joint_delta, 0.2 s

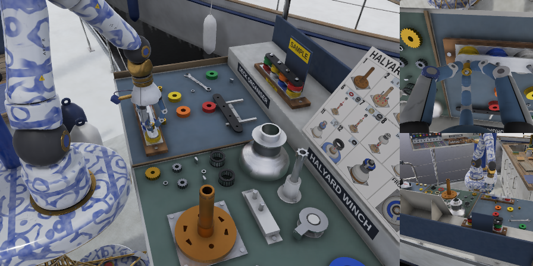R joints -67 15 -35 131 5 38 -28, 340 169 942, 4 -9 -99, 55 83 -6, 16, tips 0 -15 147, 14 8 146, -14 8 146. Torso joints 550. Base. Camera 182 -595 1577, 30 69 -66, 92 -39 1

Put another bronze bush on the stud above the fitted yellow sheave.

R496451480488457552514505t500496500i503502499m497502499 B500500500
